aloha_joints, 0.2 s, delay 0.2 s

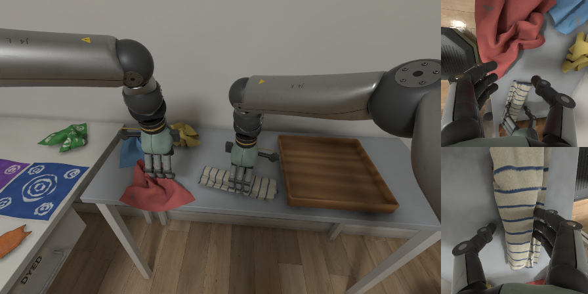R joints 106 2 -120 71 -67 25 -10, 604 -22 21, -1 0 -100, -98 20 1, 65, tips 0 -42 145, 23 41 147, 0 41 146, -23 41 147. L joints 123 36 -119 107 -70 13 -21, 558 197 117, 18 0 -98, 98 -1 18, 59, tips 0 39 145, 23 -37 147, 0 -37 146, -23 -38 147. Torso joints 615. Base. Camera 140 9 550, 75 7 -66, 9 -100 0
[2.150, 0.626, -2.078, 1.876, -1.227, 0.225, -0.369, 0.47, 0.000, 0.039, 0.145, 0.023, -0.037, 0.147, 0.000, -0.037, 0.146, -0.023, -0.038, 0.147, 1.859, 0.041, -2.103, 1.230, -1.175, 0.445, -0.170, 0.52, 0.000, -0.042, 0.145, 0.023, 0.041, 0.147, 0.000, 0.041, 0.146, -0.023, 0.041, 0.147, 0.615, 0.000, 0.000, 0.000]

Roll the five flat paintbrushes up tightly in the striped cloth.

[2.150, 0.626, -2.078, 1.876, -1.227, 0.225, -0.369, 0.48, 0.000, 0.040, 0.145, 0.023, -0.038, 0.147, 0.000, -0.038, 0.147, -0.023, -0.038, 0.147, 1.855, 0.041, -2.104, 1.229, -1.173, 0.443, -0.171, 0.52, 0.000, -0.043, 0.145, 0.023, 0.041, 0.147, 0.000, 0.041, 0.147, -0.023, 0.041, 0.147, 0.615, 0.000, 0.000, 0.000]
